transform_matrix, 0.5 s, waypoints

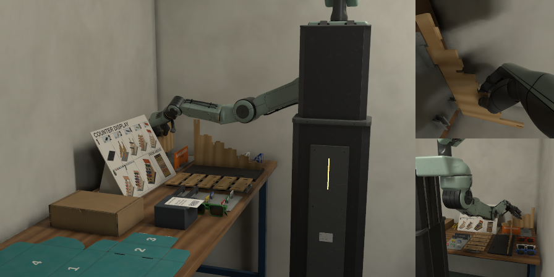R 370 838 138, 74 7 -67, -5 100 5, 0, tips 20 45 148, 30 65 150, 9 65 149, -14 50 70. Base. Camera -1967 -140 656, 93 30 -21, 30 -95 -1
matrix: -0.671 -0.048 0.739 0.370 0.005 0.998 0.070 0.838 -0.741 0.050 -0.670 0.138; gripper: 0.000; thumb: 0.020 0.045 0.148; index: 0.030 0.065 0.150; middle: 0.009 0.065 0.149; ring: -0.014 0.050 0.070
base: 0.000 0.000 0.000

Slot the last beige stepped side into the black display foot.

matrix: -0.654 -0.259 0.710 0.366 -0.143 0.965 0.221 0.818 -0.743 0.043 -0.668 0.195; thumb: 0.023 0.069 0.139; index: 0.028 0.054 0.145; middle: 0.007 0.055 0.144; ring: -0.014 0.051 0.067
